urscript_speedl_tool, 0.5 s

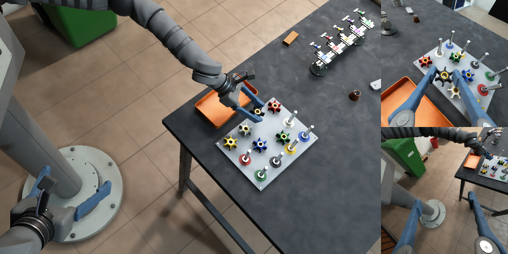R -221 708 219, 14 67 73, 97 4 -22, 124. L 270 960 549, 75 64 -18, -22 -1 -97, 43. Camera 1846, 4 89 45, 100 -4 0

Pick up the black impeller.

speedl(in_tool([-0.012, 0.093, 0.134, -0.13, 0.11, 0.07]), a=5) # right
rq_move(82) # right
speedl(in_tool([-0.066, 0.054, -0.073, -0.34, 0.00, 0.29]), a=5) # left
rq_move(186) # left
